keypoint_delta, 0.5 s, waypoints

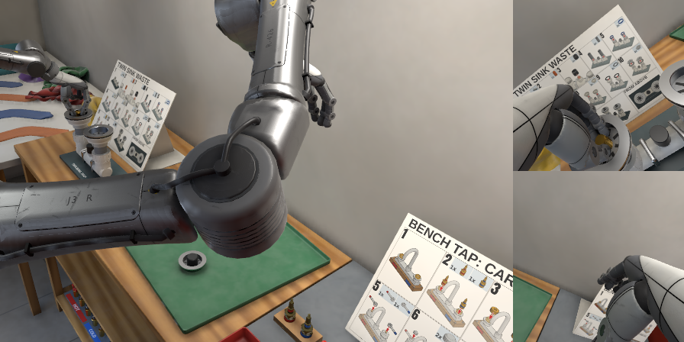R 80 353 769, 0 100 0, 89 0 47, 104, tips 9 -10 133, 25 112 135, 7 113 135, -11 113 131. L -565 655 1432, 0 100 0, -76 0 -64, 10, tips 16 -35 134, 25 -61 135, 6 -62 135, -11 -43 68. Base. Camera 843, 3 51 86, 100 -5 0

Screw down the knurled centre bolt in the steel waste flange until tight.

R500500501499500499499500499 L500500501502499525496499477t501477492i497513495m500512494r500499494 B500500500
